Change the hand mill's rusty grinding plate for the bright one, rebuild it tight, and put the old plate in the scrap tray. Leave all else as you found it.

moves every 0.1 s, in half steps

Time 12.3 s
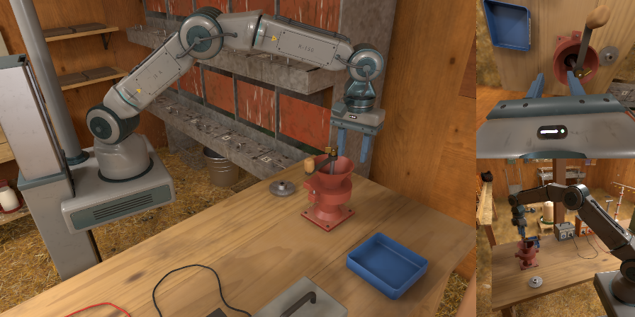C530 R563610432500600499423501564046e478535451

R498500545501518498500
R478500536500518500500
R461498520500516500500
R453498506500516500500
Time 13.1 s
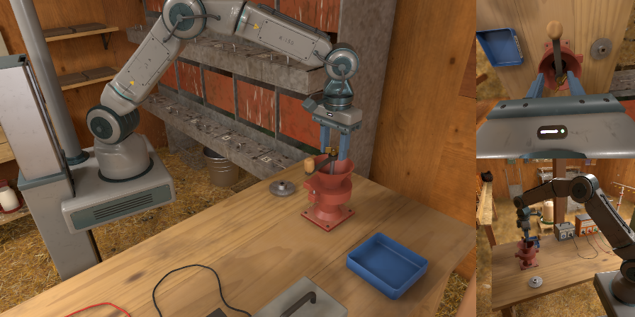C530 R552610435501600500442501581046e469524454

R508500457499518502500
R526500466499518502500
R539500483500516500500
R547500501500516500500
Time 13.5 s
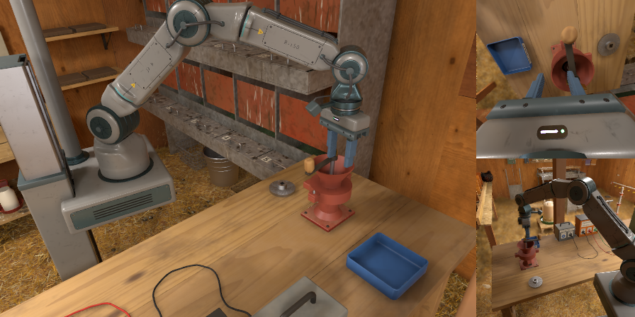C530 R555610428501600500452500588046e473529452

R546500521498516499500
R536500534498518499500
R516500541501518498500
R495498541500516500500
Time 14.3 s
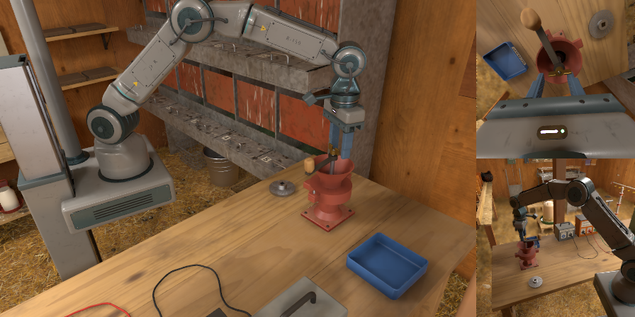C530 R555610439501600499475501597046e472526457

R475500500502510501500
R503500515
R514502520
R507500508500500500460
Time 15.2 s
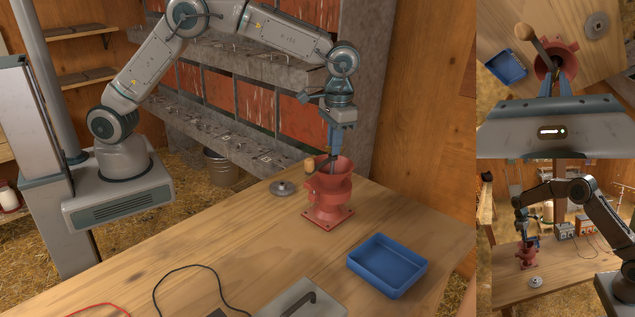C530 R553610440501600500479501598014e471525458

R500500500500452500500
R500500500500402500500
R500500500500376500500
R500500500500376500500
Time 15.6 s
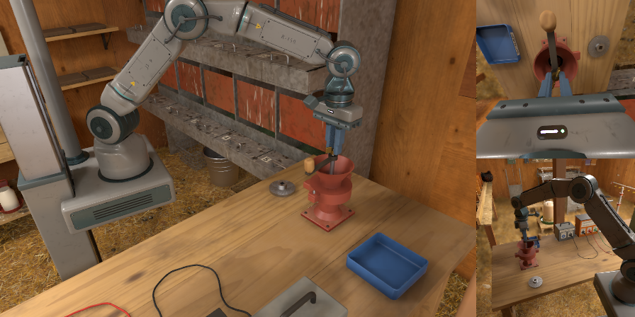C530 R553610440501600500432501573014e470525454

R500498500500376500500
R500498500498384499500
R500496500498424499500
R500496500500468500500
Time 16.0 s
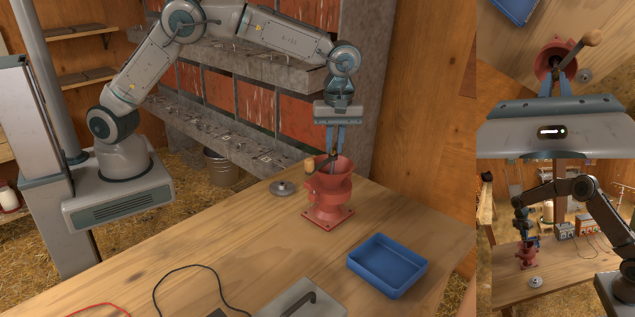C530 R553609440501600499400501508014e469525450

hold
hold
hold
R499492502
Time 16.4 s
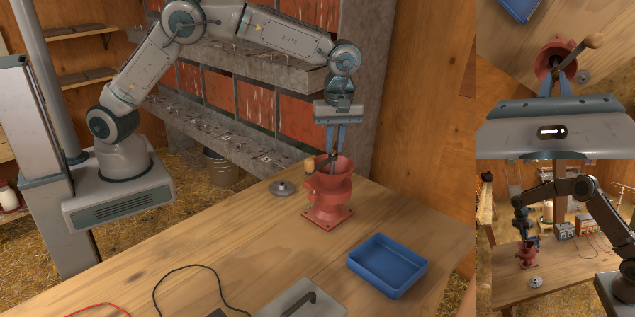C530 R553609440501600499400501505014e469525449

R500484500
R500472500
R501468503500504500500
R501468514500520500500
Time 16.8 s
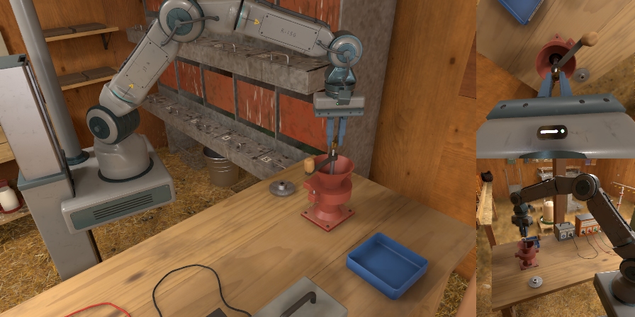C530 R554603440501600499400501507014e468524450

R499478530500542500500
R499502547500570500500
R498526561500590500500
R499542566500600500500
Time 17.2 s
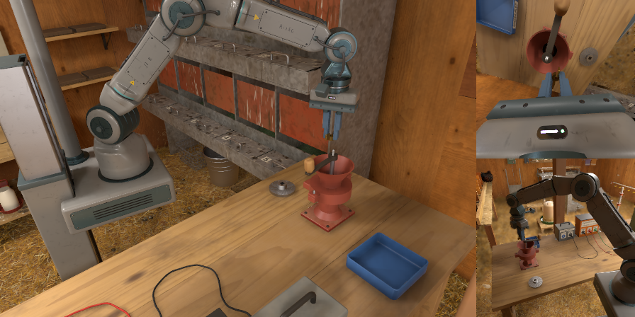C530 R553605451501600499417501555014e468522456

R498548568500602500500
R499550566500602500500
R500552569502604501500
R499552566502604501500
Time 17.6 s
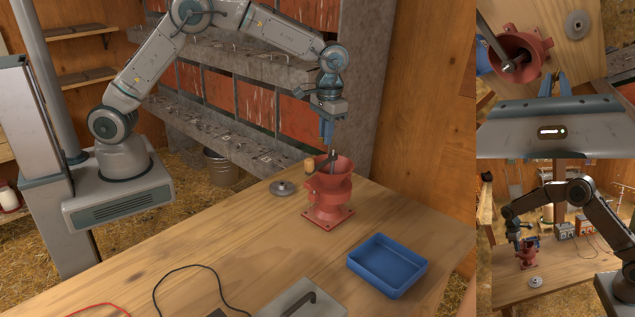C530 R553615464500600500474500597014e471524467

R499552566500604500500
R500554562500602500500
R499556559500602500500
R498558552500604500500
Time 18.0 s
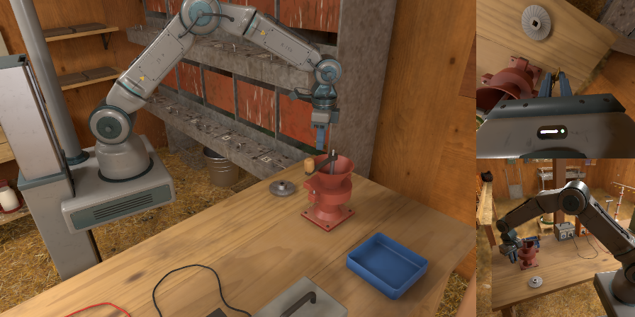C530 R553627477500600500544500590014e474527478

R499560547500604500500
R502566538501604498500
R500572528501602498500
R499578513502602501500
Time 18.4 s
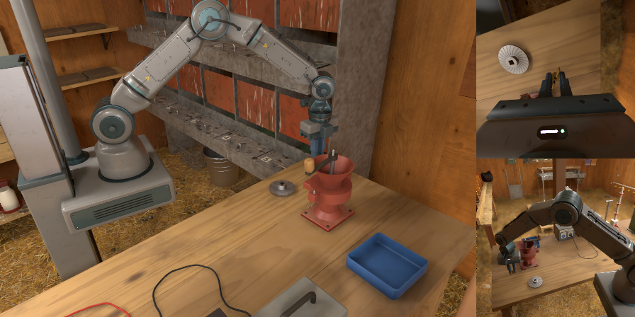C530 R553640484501600500593499538014e478533488

R499578506502598501500
R502574501500580500500
R500566500500556500500
R500556500500530500500
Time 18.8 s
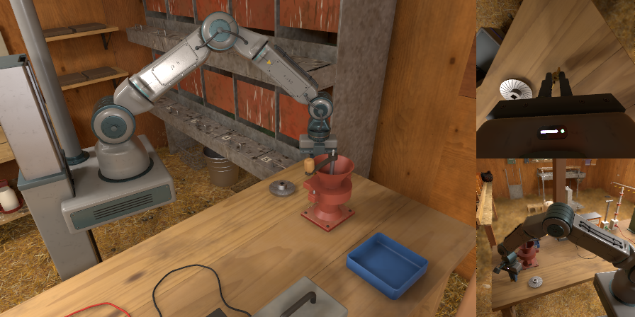C530 R553655484500600500599500488014e483542494

R500548500
R500528500
R500512500500500500520
hold
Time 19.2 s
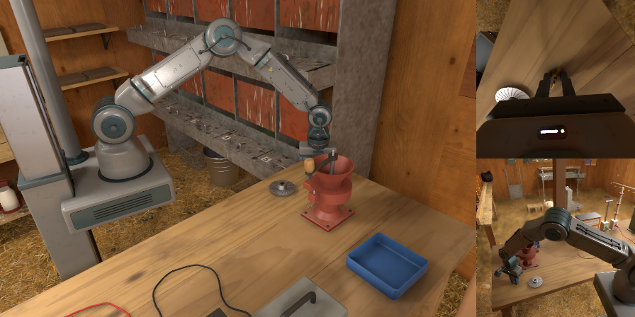C530 R553660484500600500599500486034e485546495

hold
hold
hold
hold
R498480499
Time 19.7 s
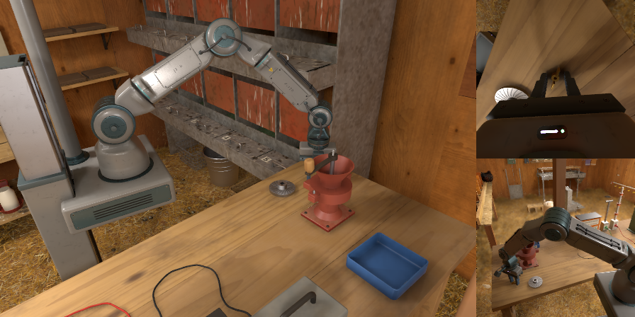C530 R553660484500600500599500486034e485546495

R498456499
R500418500501508498500
R498392499501516498500
R494376490501526498500
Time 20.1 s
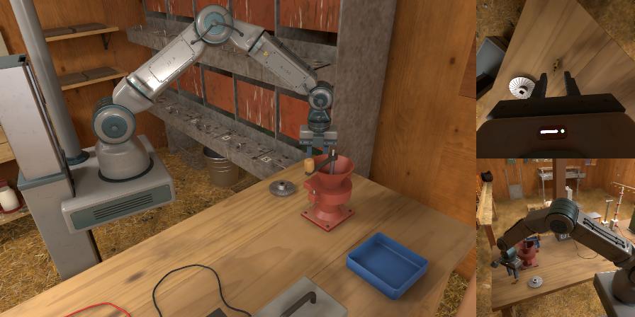C530 R553643484502600501598498479034e480538495

R484378480501532498500
R468392455503536499500
R455406433503536499500
R449420412503536499500
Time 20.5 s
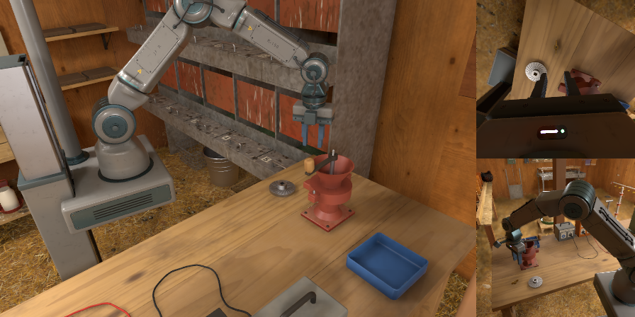C530 R548623476503600502591498458034e469525492

R454428403503536499500
R472430395504536497500
R492430392503536499500
R515430391503534499500
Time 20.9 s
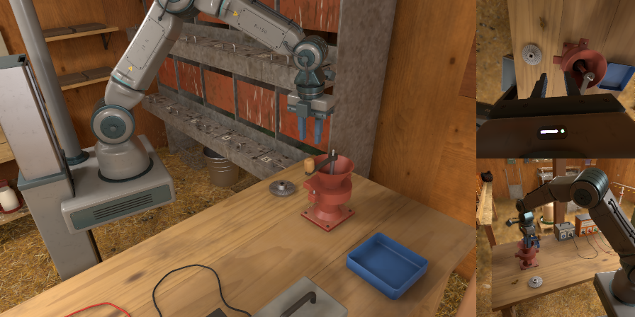C530 R541607452505600503575498434034e462517484

R527438398503532499500
R528454413503528499500
R523474435503520499500
R513506464500512500500
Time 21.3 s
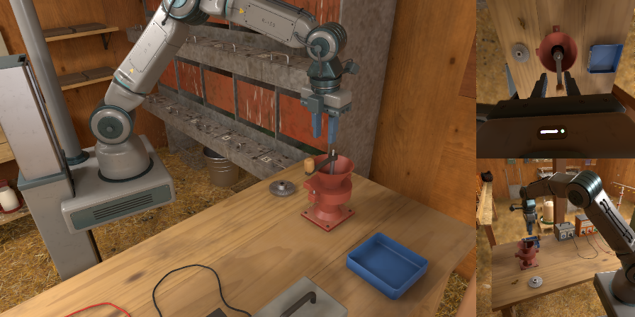C530 R546598436507600504562499422034e467520476

R508530486
R503530499500500500500
hold
R498500499
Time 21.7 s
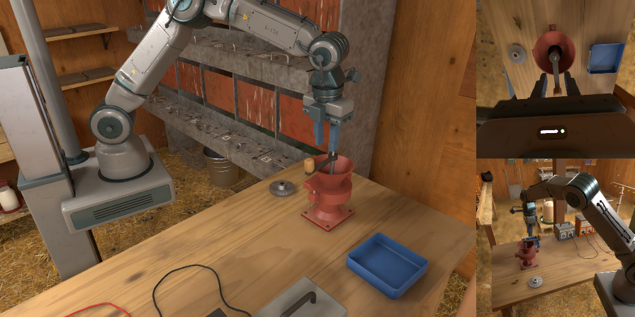C530 R547603435507600504562499421034e469522475

hold
R500504500
R500526500
R500548500
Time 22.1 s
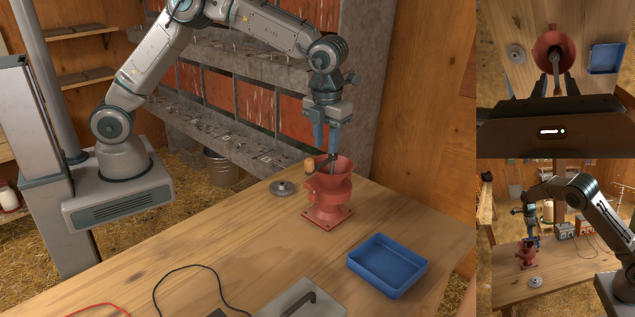C530 R547606435507600504562499421034e470522475

R500558500
R500552500
R498532499
hold
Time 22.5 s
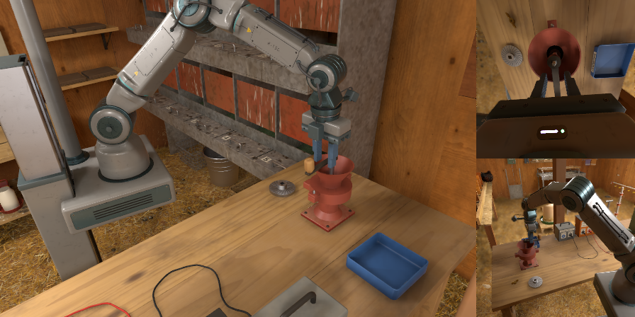C530 R547615435507600504562499421034e472525475

hold
R500498500500500500466
hold
hold
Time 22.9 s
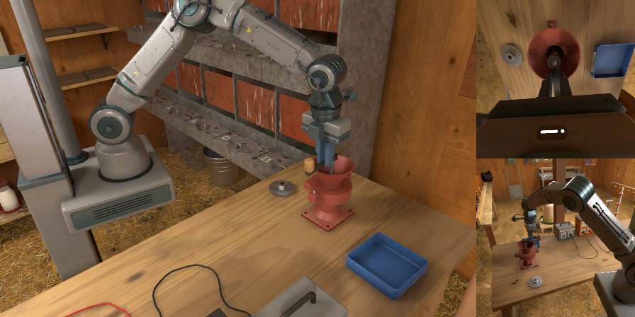C530 R547615435507600504562499421013e472525475

R500500500
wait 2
R500492500
R500480500
R500464500
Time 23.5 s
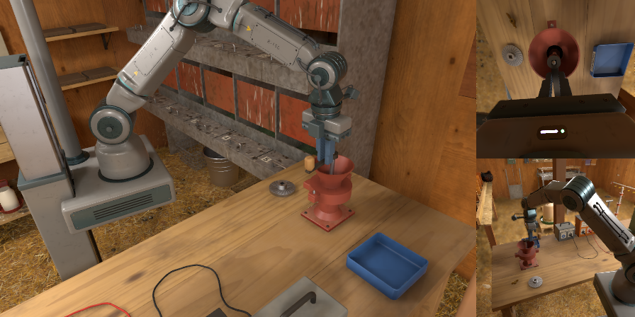C530 R547612435507600504562499421013e472524475

R500456500
R500454500
R498456499499498502500
R492464489499492502500
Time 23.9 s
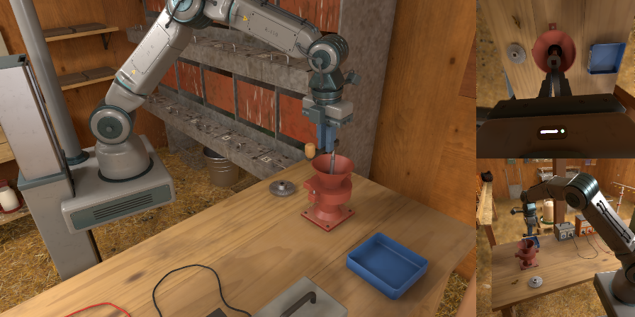C530 R547603435506600504562499422013e470522475

R484478475499484502500
R471512449499470502500
R460544429497456501500
R453572416497448501500
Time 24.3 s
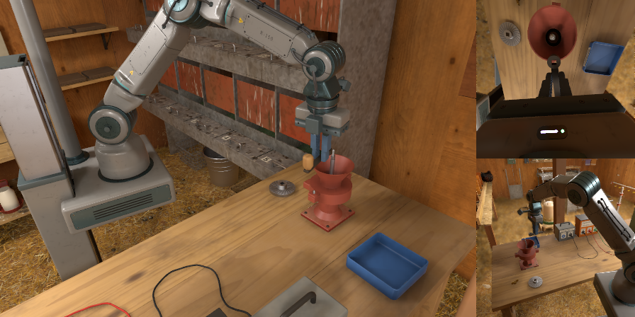C530 R540608424504600504579499439013e469521470

R451580412496446503500
R450584414496444503500
R454588419496444503500
R456596427497442501500
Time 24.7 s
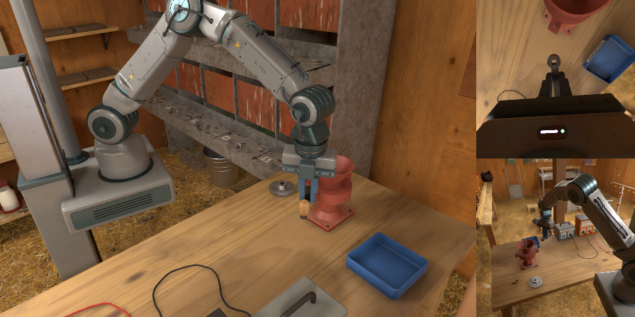C530 R531625407501600503597500474013e471525459

R464604438496440500500
R477614459496442500500
R488616480496446500500
R497600494496460500500
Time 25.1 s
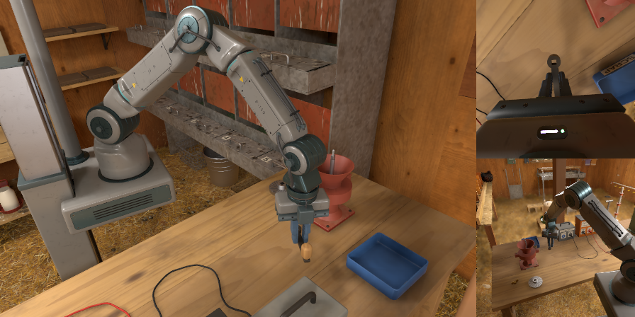C530 R526649399500600501599500513013e476533448

R498576499498474499500
R502558501
R500548500
R500528500
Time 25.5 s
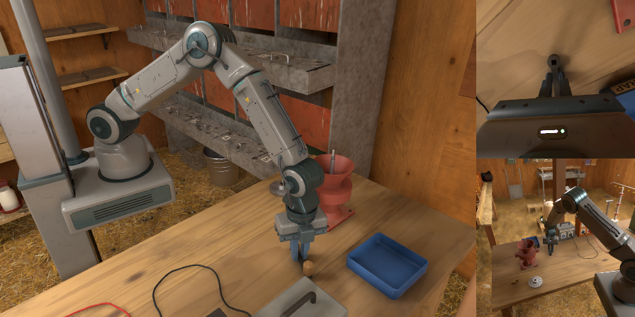C530 R526660399500600500598500521013e480541444

R500510500498500499521
hold
hold
hold
hold
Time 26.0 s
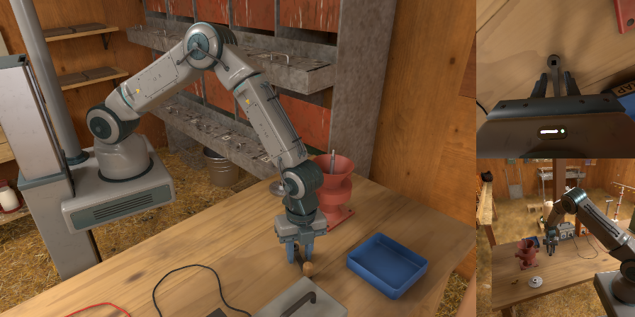C530 R526661399501600500598499521034e481541444

hold
R500488500
R501470503502496501492
R512440511508482498500
R525414521516464495500
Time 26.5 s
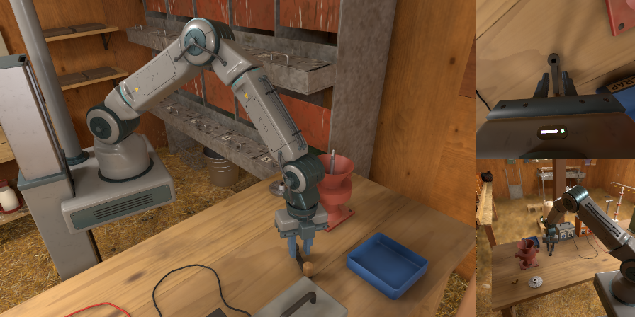C530 R527655400501600502597499525026e479538445

R539396533524442490500
R551392545530426487500
R557392550533418482500
R559392549534416476500
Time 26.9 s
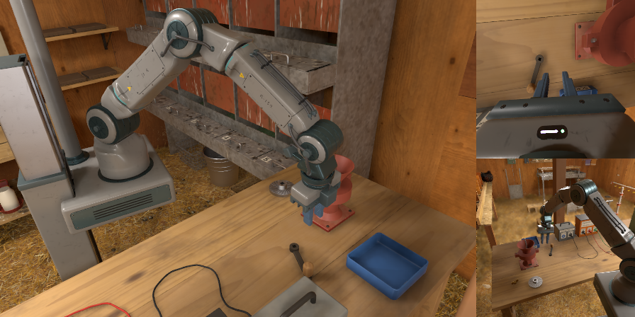C530 R535636407503598518579486560026e472532439

R559392549534418469500
R556394548533422466500
R548416545528436467500
R537444539522452473500
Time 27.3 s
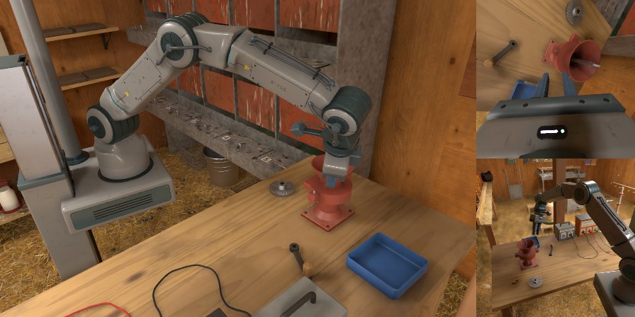C530 R548613418506589544525455586026e470535432

R523486536514472483500
R513518530507488492500
R505524519
hold
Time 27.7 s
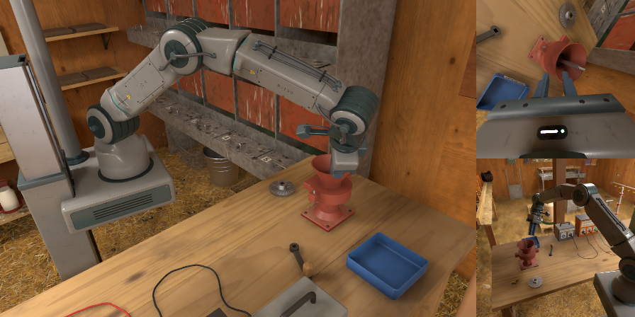C530 R551613424507586551510449585026e471537431

hold
hold
R501516510
R501532519
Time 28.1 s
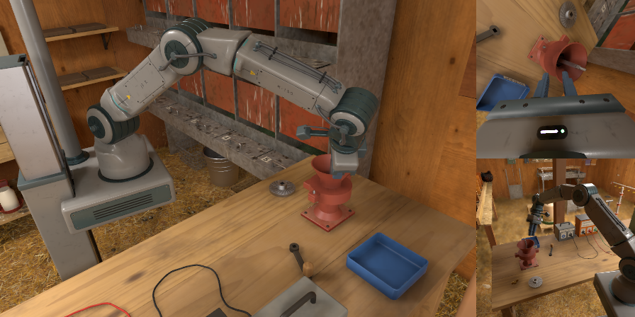C530 R551613424507586551511449585026e471537431

R501542526
R502542524
R502536522
R502530517
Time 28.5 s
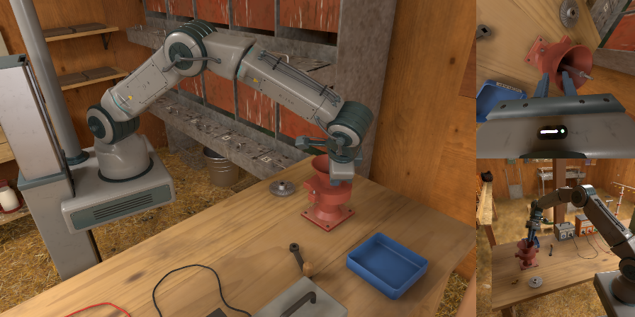C530 R552623429507586551511449585026e473539432

R501516510
hold
hold
R500498500498500499474
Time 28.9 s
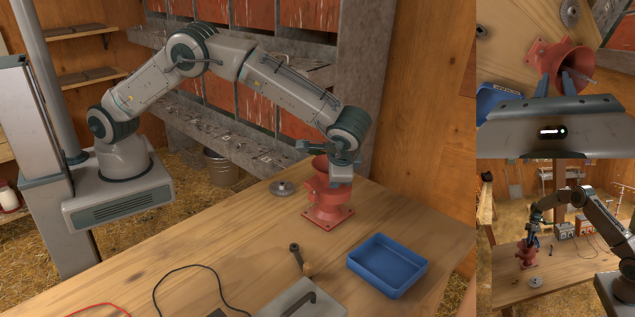C530 R552625430507586551511449585026e474539432

hold
R499500502500500500500
hold
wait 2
R498478499
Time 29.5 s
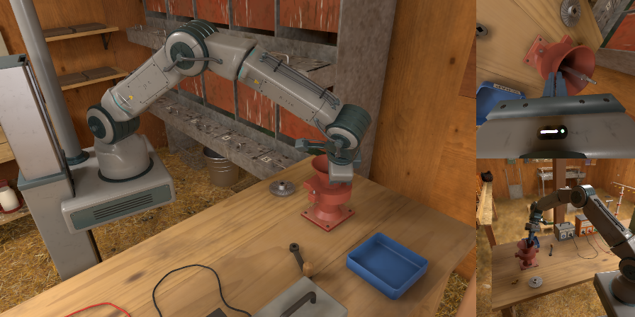C530 R552624430507586550510450586003e473539433

R500452500
R500414500
R498390499
R500378500
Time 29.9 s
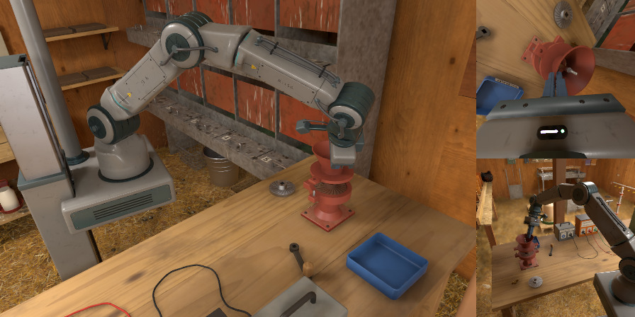C530 R552611430507586550511450586003e471534435

R499382502
R499392502503496499500
R496406500503490499500
R477450496501480498500
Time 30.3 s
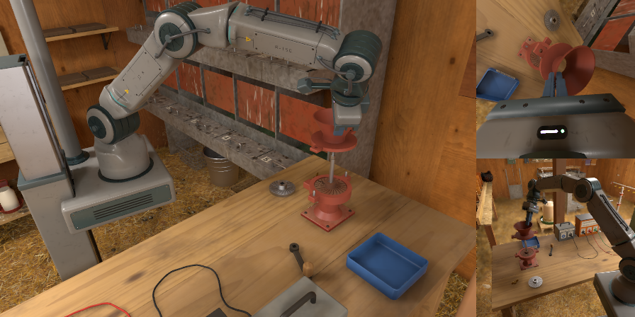C530 R551589430505586550508449586003e468530436

R455498491501472498500
R426540484502462501500
R408562480502456501500
R399578480502454501500
